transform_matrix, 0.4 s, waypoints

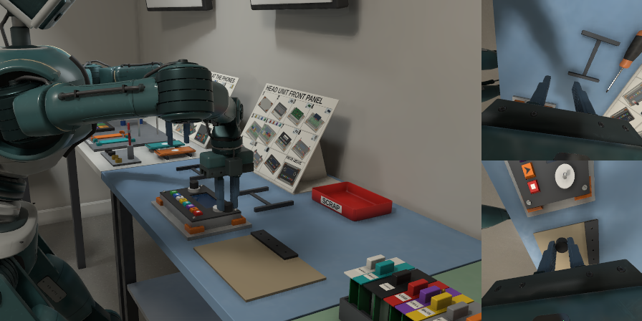R 436 -137 97, 0 0 -100, 98 21 0, 22. L 403 351 130, 0 1 -100, 97 25 0, 43. Base. Camera 180 -1195 507, 25 93 -27, 96 -26 0
right matrix: -0.213 0.977 0.002 0.436 0.977 0.213 0.000 -0.137 0.000 0.002 -1.000 0.097; gripper: 0.022
left matrix: -0.253 0.967 0.003 0.403 0.967 0.253 0.007 0.351 0.006 0.004 -1.000 0.130; gripper: 0.043
base: 0.000 0.000 0.000

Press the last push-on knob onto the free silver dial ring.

right matrix: -0.204 0.979 0.002 0.446 0.979 0.204 0.001 -0.052 0.001 0.002 -1.000 0.094; gripper: 0.000
